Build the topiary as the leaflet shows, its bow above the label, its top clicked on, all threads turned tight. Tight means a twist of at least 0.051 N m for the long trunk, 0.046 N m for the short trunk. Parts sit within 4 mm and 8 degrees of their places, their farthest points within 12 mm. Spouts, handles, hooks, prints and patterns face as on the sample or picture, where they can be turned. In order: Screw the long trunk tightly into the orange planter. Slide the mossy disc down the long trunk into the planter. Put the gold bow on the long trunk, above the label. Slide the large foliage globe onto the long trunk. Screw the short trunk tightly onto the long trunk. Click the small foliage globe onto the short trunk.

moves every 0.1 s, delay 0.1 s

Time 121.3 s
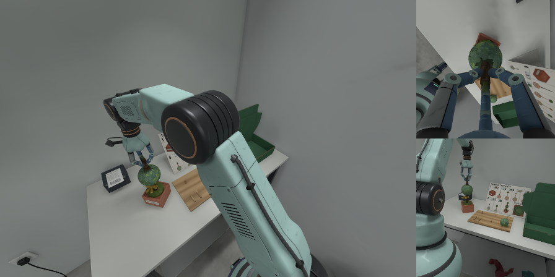C538 R430614355500600501532499595012t500485647i512507647m488507647e496533300

Ri482490488
hold
hold
R500498499
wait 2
R499499500500504501500
R499500500500507501500
Rt500515492i480490487m520488486
R500500499t500514492i481491488m519488487
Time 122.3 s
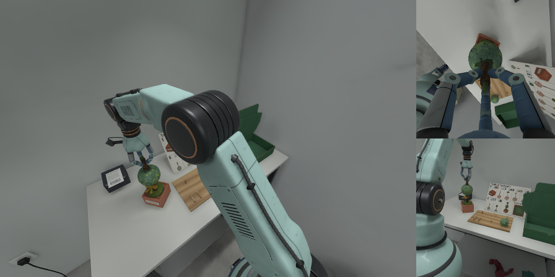C538 R430614355499600501537500593012t500485646i512506646m488507647e496533300

hold
hold
R500501500500504499500
R500502500500508499500
hold
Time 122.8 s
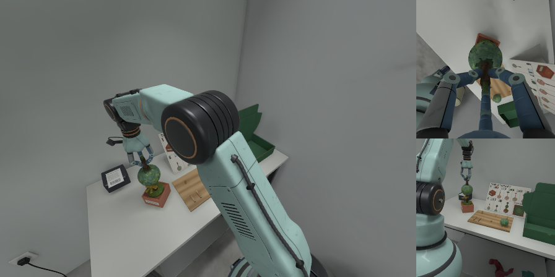C538 R430614355500600501542499591012t500485646i512506646m489507646e496533300

Rt500516492i478490486m520486486
Rt500518490i475488483m522485484
Rt500520489i473487481m524483482
R500501500500501500500t500521488i472487480m525483480
R500501500500503500500i471486479m526482480
R500501500500506500500m526482479
R500501500500509500500
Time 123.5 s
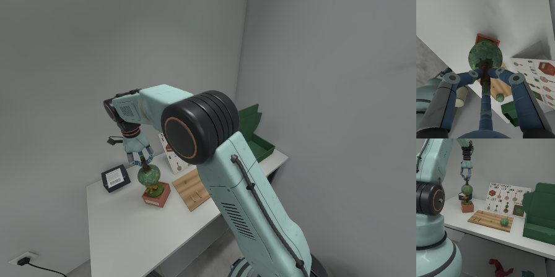C538 R430614355500600501547499588011t500486646i512506646m490507646e495533300

R499501500500511500500
R499501500500511500500
R500501500500511500500i470488479m524481480
R500501500500509500500
R499501500500506500500
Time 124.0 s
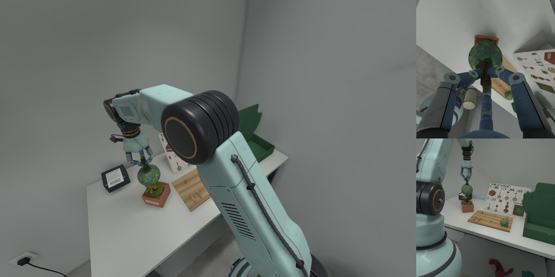C538 R430614355500600501562499579011t500486646i513505646m491509646e496533300

R499502500500504500500t500521487i469490478m522479480
R500500500500498500500
hold
Ri468491479m522478480
hold
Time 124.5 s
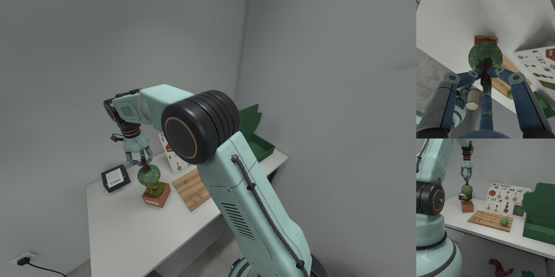C538 R430614355500600501564499577011t500486646i513505646m491509646e496533300

hold
R500501500500505500500t501521488i468491478m521477480
R500502500500509500500
R500502500500507500500t501521488i467492478m521476480
hold
hold
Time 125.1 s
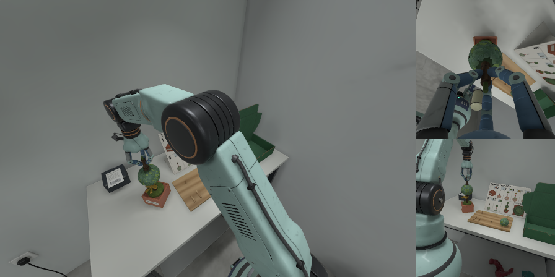C538 R430614355500600501570499572011t500486646i514504646m492509646e496533300

R500500500500500500500t501521488i466494478m520475480
hold
hold
hold
R500502500t501518490i470494482m518478483
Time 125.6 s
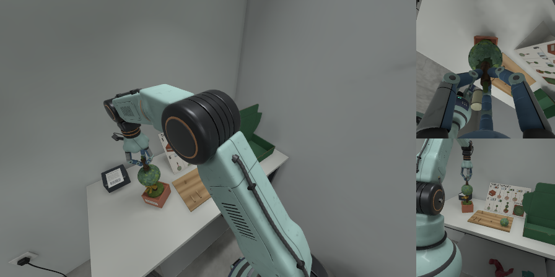C538 R430614355499600501570499572011t500486646i513505646m491508646e496533299

Rt500508496i487496494m509491494
R500502500500499500500t500499500i501500500m499500500
R500503501500498500500t500497500i502502500m498501500
Rt500496500i503503500m496502500
R499502500499499499500t500489500i508507500m488505500
Rt500488500i508507500m486505500
R500500500500500500500t500494500i506505500m490503500
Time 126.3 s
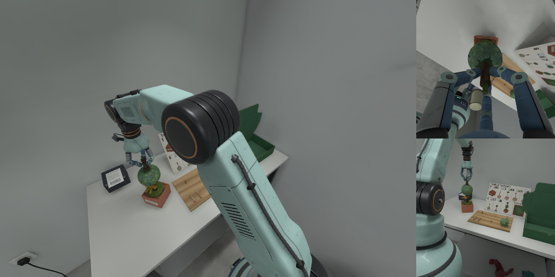C538 R430615355500600501568499573021t500480646i517508646m487511646e496533300

Ri502503500m496500500
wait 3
Rt500500501m500500501
hold
R500501500
hold
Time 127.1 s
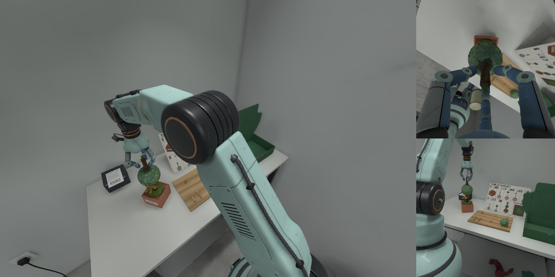C538 R430615355500600501568499573036t500474647i523513646m477513647e496533300

hold
hold
R500489500t500489500i510506500m490506500
R501477500t500479500i519511500m482511500
R507467498i517510500
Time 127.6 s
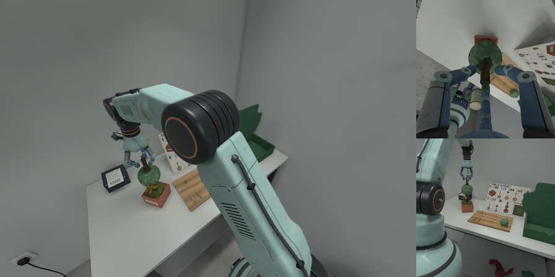C538 R430612355500600501568499573046t500469647i526515647m473515647e496533300

R517466497499501499500
R534484494497502498500
R549509492496504497500
R556522496497506498500m499500500
R555526503498507498500
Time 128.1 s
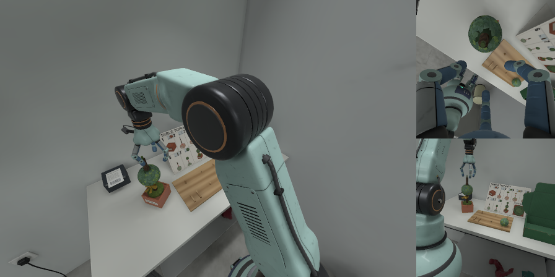C538 R447605352502600497571501570078t500453647i541524646m460524647e505525295

R553530510498508498500
R549531515498509499500
R547533520499510499500
R546534523500511499500
R544534525500510499500
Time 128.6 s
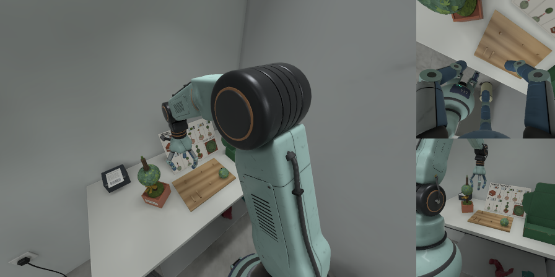C538 R475622359503600493582502557078t500453647i541524646m459524647e516522296

R544534526500510499500
R543534527501511500500
R543535526502511500500
R543534526503510500500
R543534526503509500500
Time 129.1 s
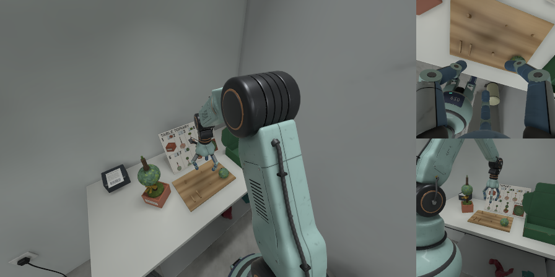C538 R499641373501600494592501539078t500453647i541524646m459524647e520527307

R543534526503509500500
R540532525504509500500
R534527521504507499500
R527521516503505499500
R518514511502503500500
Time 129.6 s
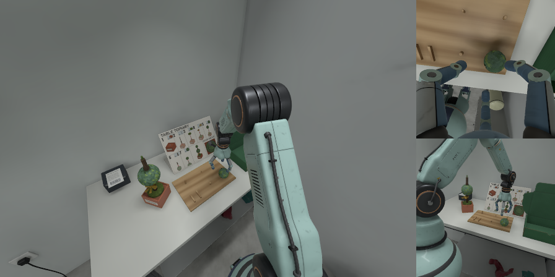C538 R521657385500600499597500525078t500453647i541524646m459524647e526535321

R512509507502502500500
R506505503
hold
R499500500
hold
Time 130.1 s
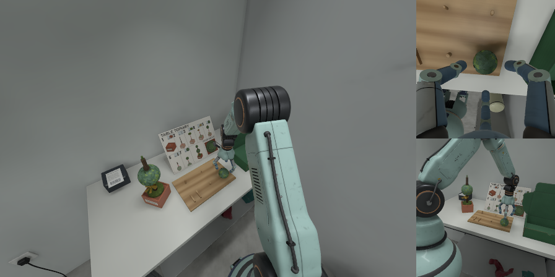C538 R525661388500600501597499522078t500453647i541524646m459524647e528538324

hold
hold
R500509500t500505500i496497500m504497500
R500519500
R500526500t500505500i496497500m504497500
R500529500t500505500i496498500m505498500
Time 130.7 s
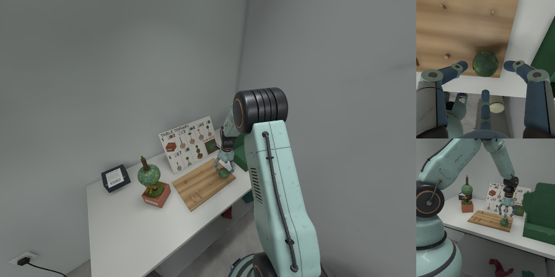C538 R525665388501600501597499522072t500456647i538522646m462522647e528540326

R500525500t500506500i496498500m505498500
R500517500t500506500i496498500m505498500
R500508500t500506500i496498500m505497500
Rt500506500i496498500m505497500
R500500500t500506500i496498500m505497500
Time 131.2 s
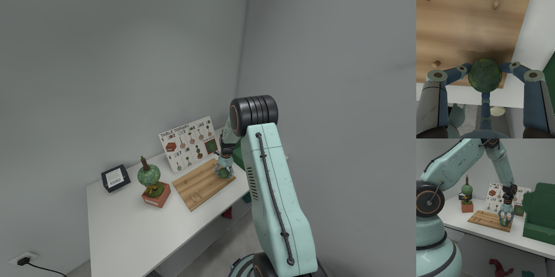C538 R525676388500600501597499522058t500464647i533519647m468519647e527546331

Rt500503500i496498500m505497500
Rt500500499i496498500m505497499
Ri496498500m500499499
Rt500505498i497498499m504497498
Rt500512497i490495497m511493496
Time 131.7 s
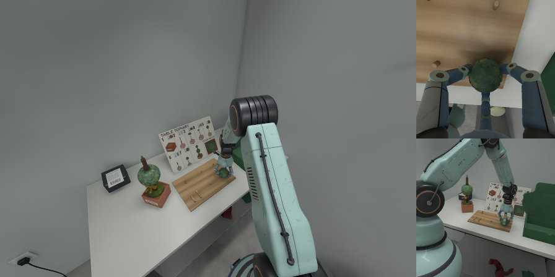C538 R525676388500600501597499522051t500466647i529517647m472516647e527546331

Rt500517495i484491493m519489493
Rt500518494i481489492m521488491
R500500500
hold
hold
R500490500
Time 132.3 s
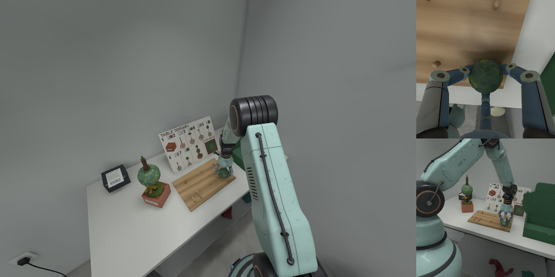C538 R525676388500600501597499522047t500469646i528516646m473516646e527546331

R499478500
R492466497499498500500
R483461493498496500500
R470460489498492500500
R460462486497489500500
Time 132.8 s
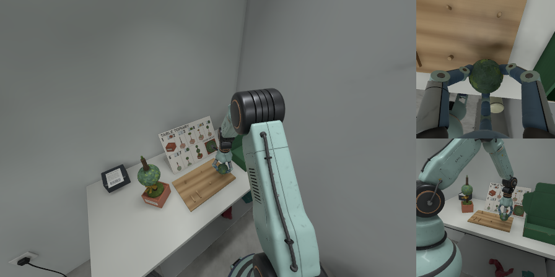C538 R521663386500600500597500525047t500469646i528516646m473516646e526539325

R456462484497488500500
R456463484498487500500
R457464484498487500500
R456463485498487500500
R456463484498487500500
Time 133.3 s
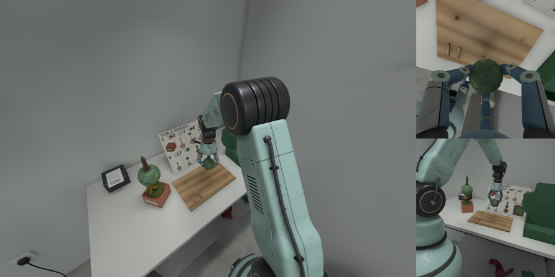C538 R498642378502600496588500547047t500469646i528516646m473516646e519530312

R456463484499488501500
R456463484499488501500
R456463484500487500500
R456464484500487500500
R456463484500488501500
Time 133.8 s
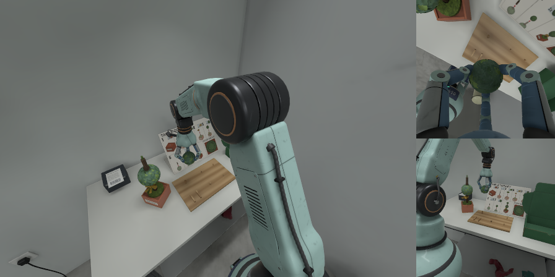C538 R474622370503600496575501567047t500469646i528516646m473516646e513526303

R456463484500488501500
R456463484501489501500
R458465484502490502500
R461467485502490502500
R466472487501491502500
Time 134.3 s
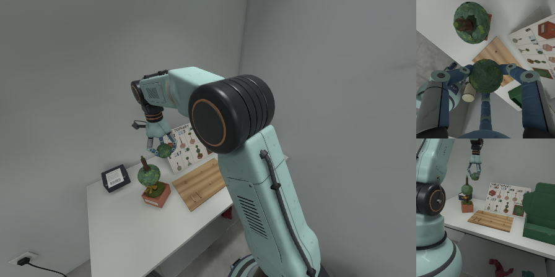C538 R450602361502600499559500581047t500469646i528516646m473516646e507527298

R473478490501494501500
R481484494501496501500
R488490496500497501500
R495496498
hold
